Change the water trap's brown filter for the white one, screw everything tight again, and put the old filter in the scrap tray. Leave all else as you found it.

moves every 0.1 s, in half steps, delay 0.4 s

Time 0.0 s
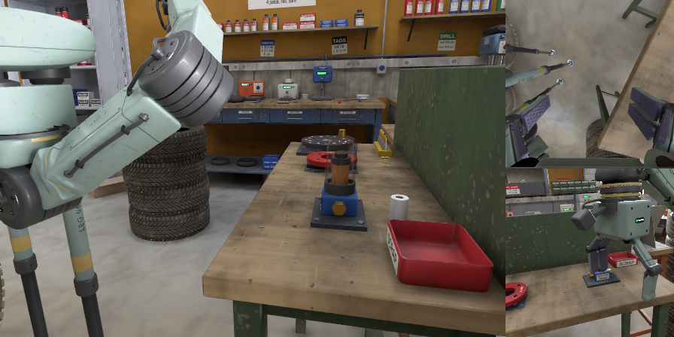C515 R457520448500600501600500509120e473499368

hold
R500494500
R500482500e500482500
R500464500e500464500
R500452500e500454500
R500448500e499452502
R500452500e498454501
R500460500e500460500
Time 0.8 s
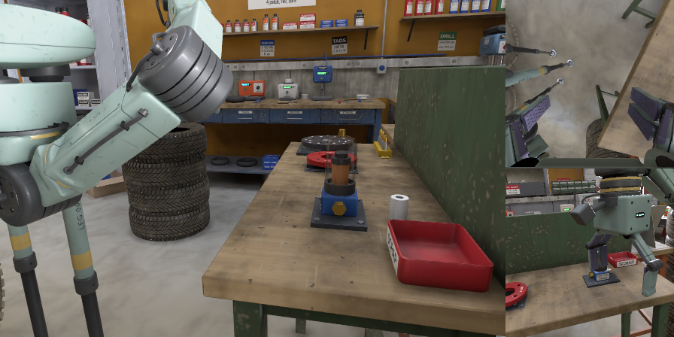C515 R457516448500600501600500509120e473495368

R500472500e503466497
R500488500e503480497
hold
hold
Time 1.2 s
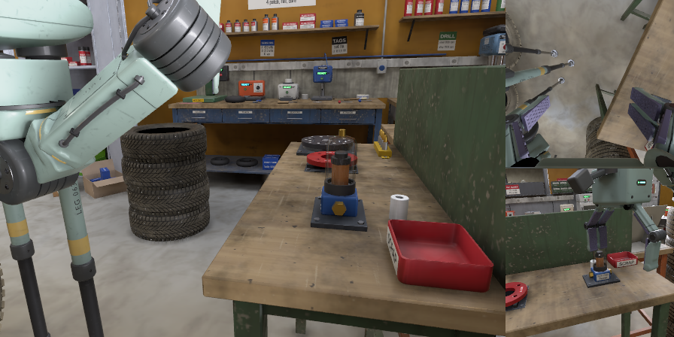C515 R457506448500600501600500509120e472486368

R500498500
hold
R502498499500502500465
R511500495503512495500
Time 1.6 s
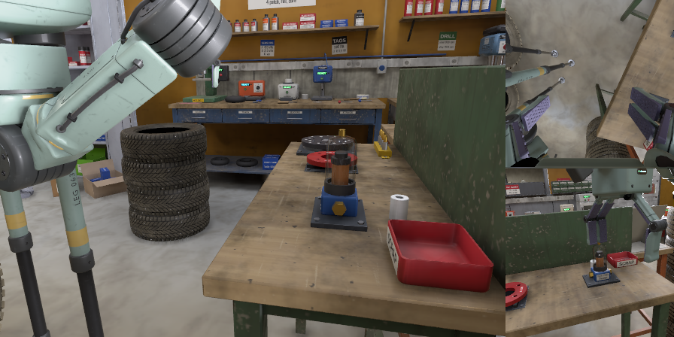C515 R457505448500600501600500509120e473483368

R524502489505526488500
R546502479511552480500
R569502471516576475500
R587504462523594477500e447486425
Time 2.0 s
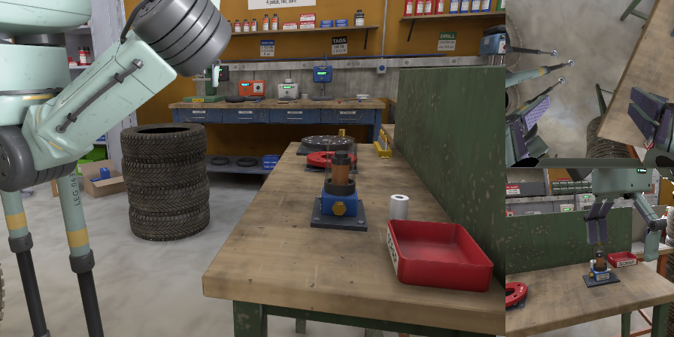C515 R458504448501600502600499505115e472483366

R594504458528602482500e448494429
R600506455533606491500e470516442
R600506455534606497500e484522457
R602508454534610503500e485516467
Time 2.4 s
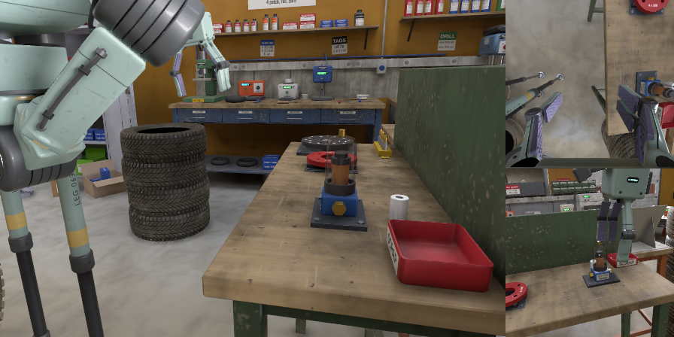C515 R472505442519598508587486453085e463479353

R599508453534608510500e499522480
R600510455532608512500e503518489
R600512455531608515500e503508497
R598512455525608518500e520514511
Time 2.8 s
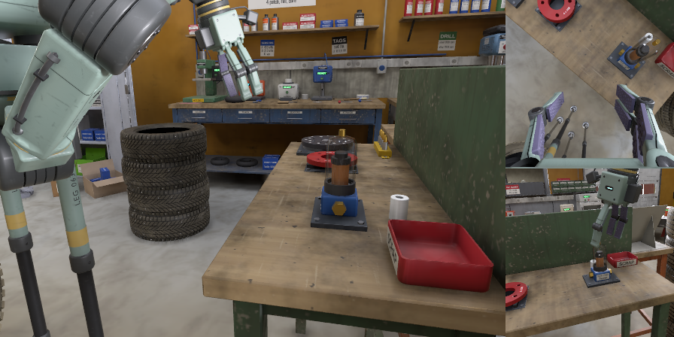C515 R493507432530595511526503403085e458482343

R594514456523606523500e527510524
R589520460515602527500e527496538
R583520461508598531500e530490552
R567522470501582529500
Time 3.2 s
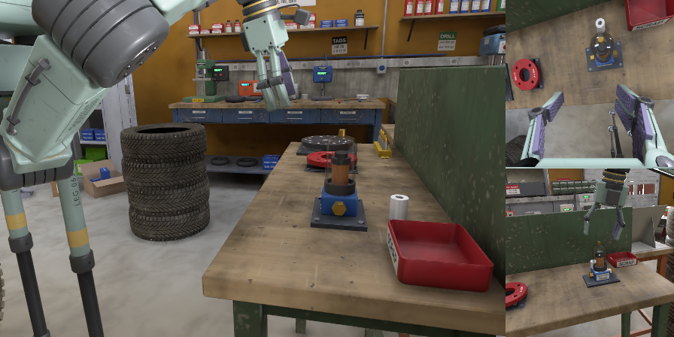C515 R515509422527596509446523419085e460486343

R546522479496562526500
R524520489496540518500
R512514497496522509500
R504508499497510505500
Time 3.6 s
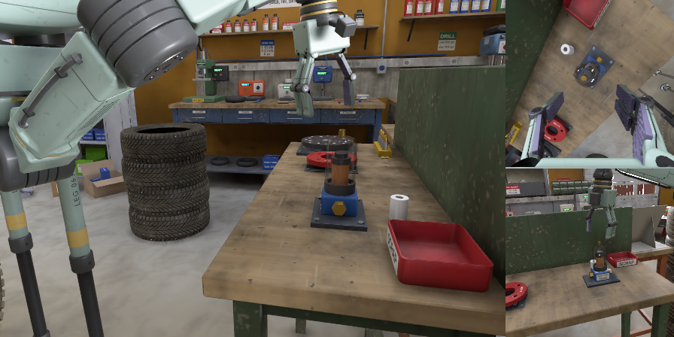C515 R532513413509600503403510476085e467485352

hold
hold
hold
hold
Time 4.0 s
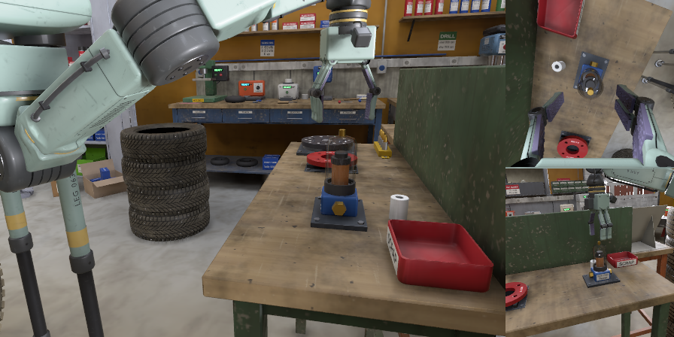C515 R536517412500600500400500496085e470486358

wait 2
R500516500500510500489
R501534502500522500500
R501558502500538500500
R501574502500550500500
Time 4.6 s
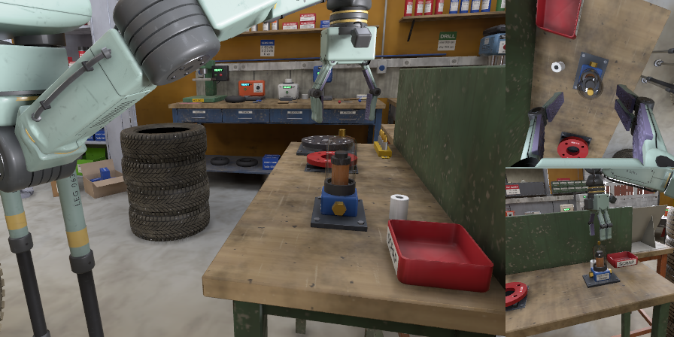C515 R536517412500600500400500496085e470486358

R501580502500552500500
R500570500500546500500
R500550500502534499500
R500530500502522499476
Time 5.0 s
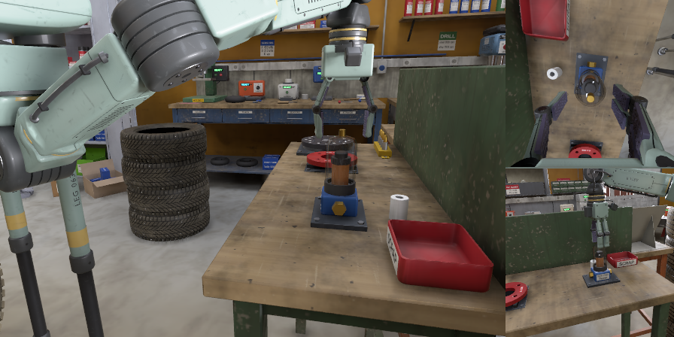C515 R536528412500600500403500522074e470489355

R500512500500510500500
R500502500
hold
hold
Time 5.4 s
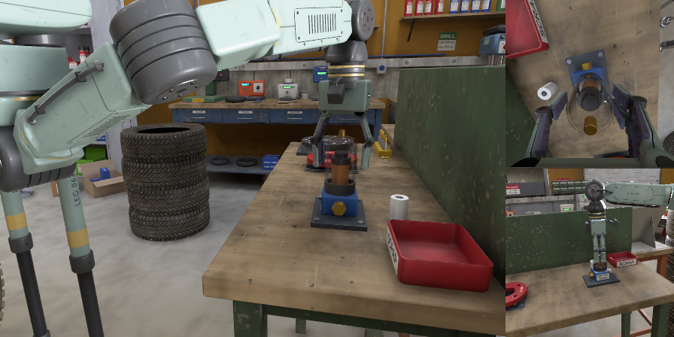C515 R536540412500600500412500547074e470492352

hold
hold
hold
hold
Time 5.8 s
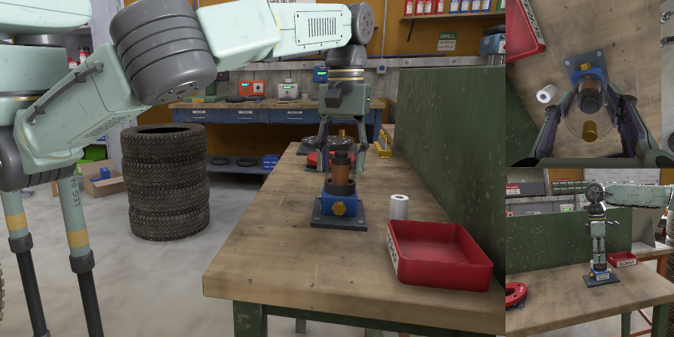C515 R536540412500600500412500548056e470492352

hold
R500500500500454500500
R500500500500408500500
R500500500500390500500e511530493
R502500499500390500500
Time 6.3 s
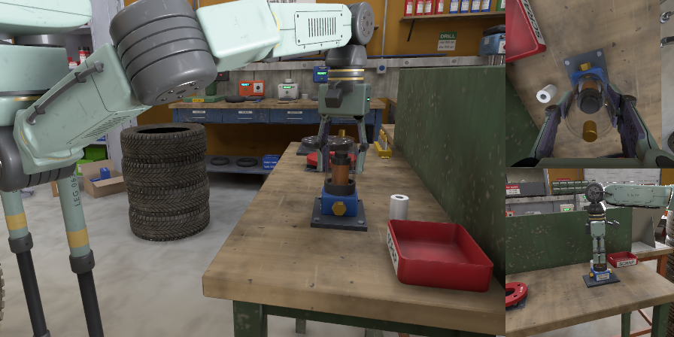C515 R536540412500600500412500548056e470492352

R502500499500390500500
R504500499500390500500
R504500499500388500500
R506500498500390500500
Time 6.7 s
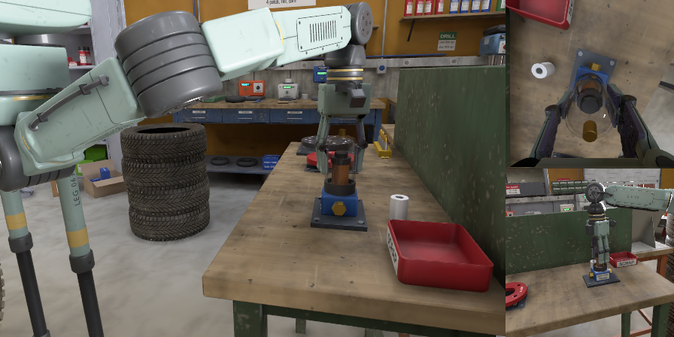C515 R535540412500600500403500476056e472497351

R506500500500388500500
R506500500499388498500e503504503
R507500502499390498500e499494502
R507500502501392498500
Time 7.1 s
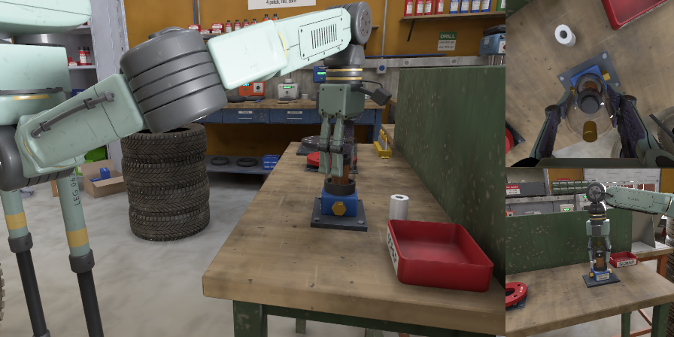C515 R535540412499600500452500412056e473501350

R507500504501390498500
R507500504501386498500e498494501
R505500505501388498500
R506500507502390499500
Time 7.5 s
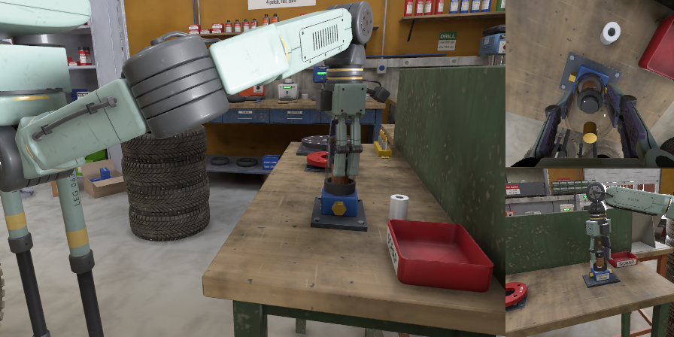C515 R535540411499600499532500405056e474501351

R506500507502388499500e502506501
R504500507504390499500e496490499
R502500508504388501500e498494501
R502500508502386501500e502510499
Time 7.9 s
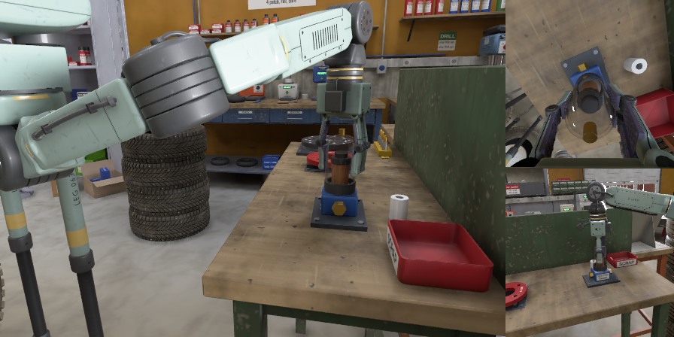C515 R535539411500600498592500460056e474502351

R500500508502388501500e504512501
R500500508502388501500e501494504
R498500507501388502500e498496501
R498500507501386502500
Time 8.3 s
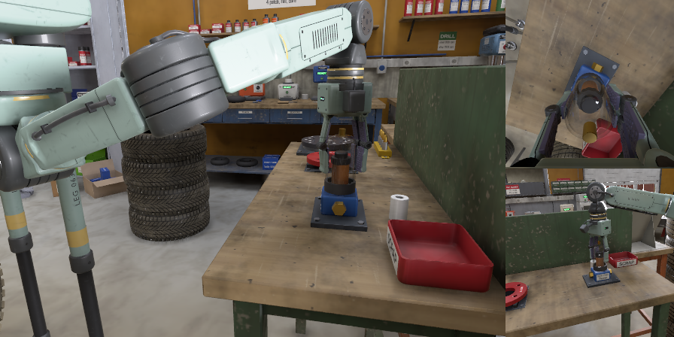C515 R536539411501600499592500540056e473501350

R497500505501388502500e503500503
R497500505501386502500e499490502
R497500503499388502500
R497500503499398502512
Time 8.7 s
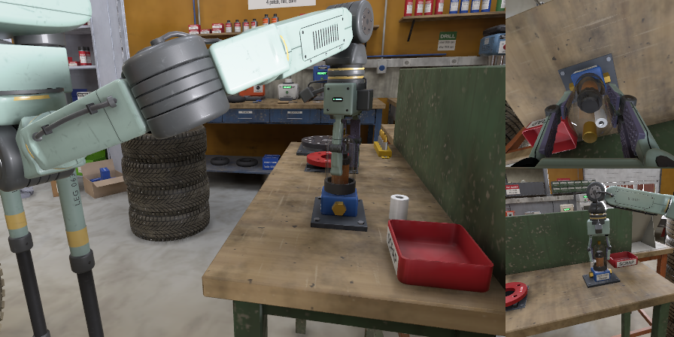C515 R536539411501600500532500595056e474502350

R496500501499438502500
R498500501500488500500
R500500500500542500500
R500500500500584500500
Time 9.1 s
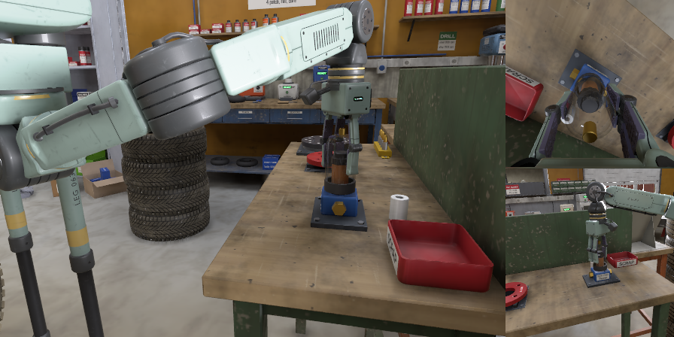C515 R536539412500600500453500588057e474502351

R498498501500600500500
R498500501500602500500
R500500500500602500500
R500500500500602500500
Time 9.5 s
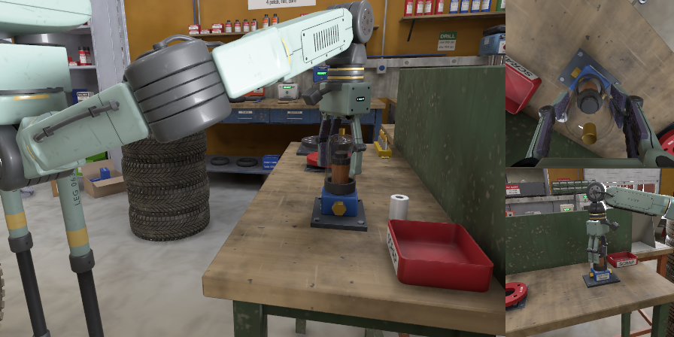C515 R536539412500600500474500597068e473501351

R500500500500602500500
R500500500500604500500
R502500499500604500500
R500500500500604500500
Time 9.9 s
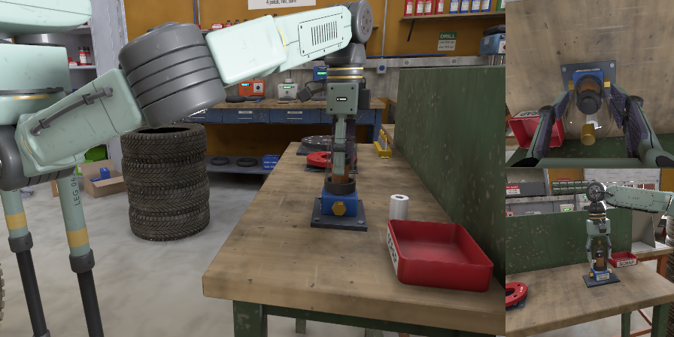C515 R536539412500600500548500588068e472497351

R500500500500602500500
R500500500502602499500e496494499
R500500500500604500500
R499500498500604500500e496492501
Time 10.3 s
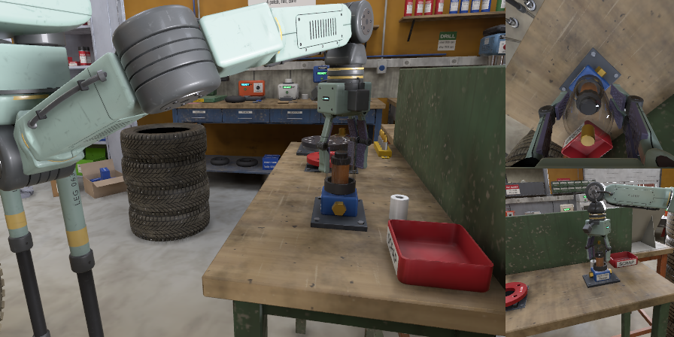C515 R536539412500600499596500529068e471493351

R500498500500602500500e501506498
R500500500500602500500
R500500500500604500500e498498499
R500500500499604498500e501506498
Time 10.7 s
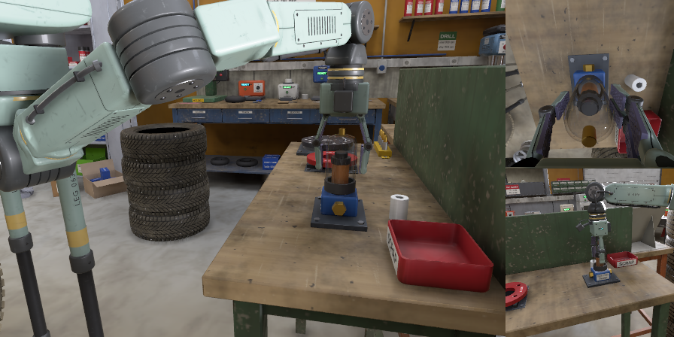C515 R536539412500600500589500454068e470491352

R500500500500602500500
R500500500500596500483
R500498500500558500500
R500500500500512500500
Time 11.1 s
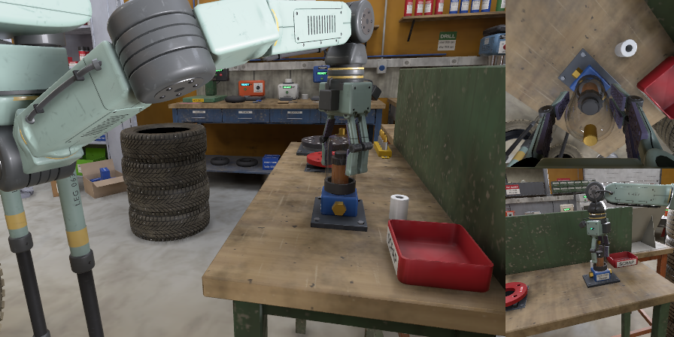C515 R536539412500600500532500405068e470492352

R500502500500458500500
R500500500500418500500
R500500500500402500500
R501500502500396500500
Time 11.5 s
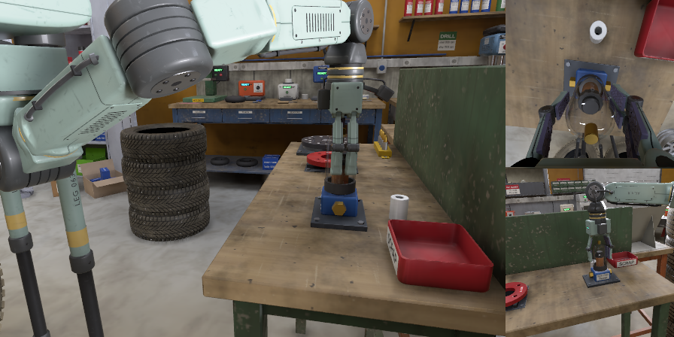C515 R536539412500600500489500401068e469490352

R501500502500398500500
R501500502500398500494
R501500502500396500500
R501500502500396500500
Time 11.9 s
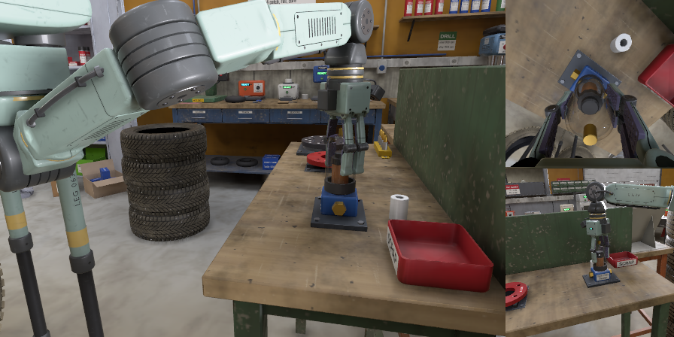C515 R536539412500600500554500416056e471494351

R501500502500396500500
R501500502500394500500
R501500502500396500500
R501500502501398502500e502504501
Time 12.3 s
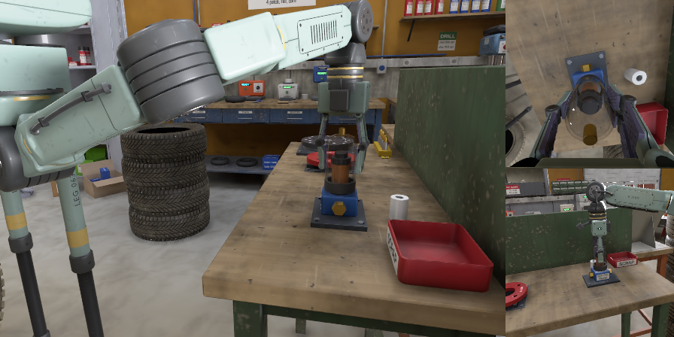C515 R536539412500600500597500477056e472498351

R502500501501398502500e499494502
R502500501500394500500
R502500501500394500500
R502500501500396500500e501496502
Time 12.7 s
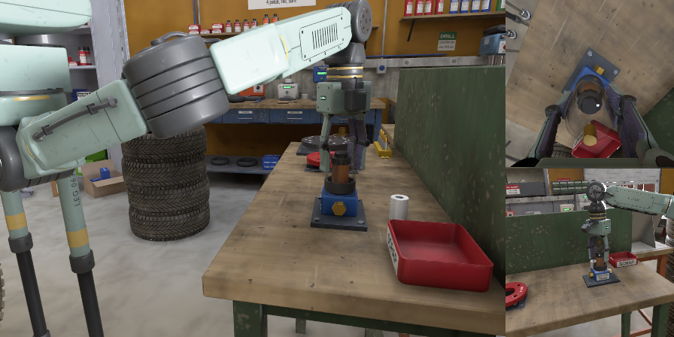C515 R536539412500600500586500551056e473501350

R502500501500396500500e499488502
R502500501500396500500
R502500501500398500500
R502500501500404500512
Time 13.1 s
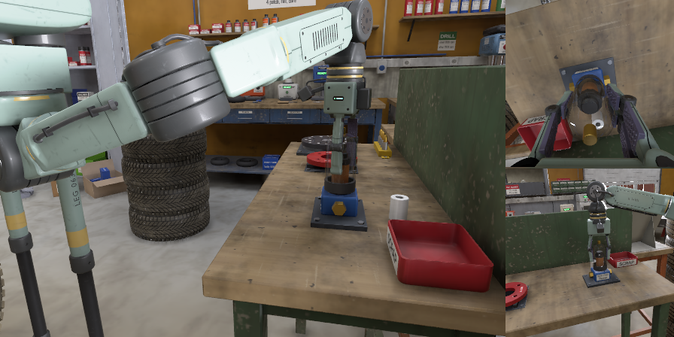C515 R536539412500600500526500597056e473501350

R501500502500440500500
R501500502500476500500
hold
hold
